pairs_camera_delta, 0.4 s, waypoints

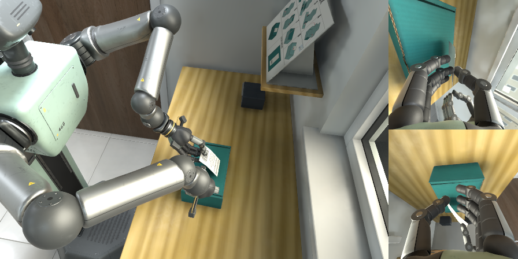R 31 201 948, 12 28 95, -97 -16 17, 12, tips 0 -16 145, 23 14 146, 0 14 146, -23 14 146. L 27 87 1021, 72 56 41, 66 -37 -65, 0, tips 0 9 144, 23 -15 147, 0 -6 144, -23 -15 147. Base. Camera 1810, 1 -65 -76

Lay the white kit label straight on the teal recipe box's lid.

R: position x=+0 y=-2 z=+1 rotation rx=-0.1 ry=+0.0 rz=+0.0 grip=+1 thumb thumb_x=+0 thumb_y=+0 thumb_z=+0 index index_x=+0 index_y=-1 index_z=+0 middle middle_x=+0 middle_y=-1 middle_z=+0 ring ring_x=+0 ring_y=+0 ring_z=+0 | L: position x=-6 y=+11 z=-9 rotation rx=+0.0 ry=-0.1 rz=+0.1 thumb thumb_x=+0 thumb_y=-3 thumb_z=-1 index index_x=+0 index_y=+0 index_z=+0 middle middle_x=+0 middle_y=+6 middle_z=-3 ring ring_x=+0 ring_y=+0 ring_z=+0 | base forward=+0 left=+0 turn_left=+0.0
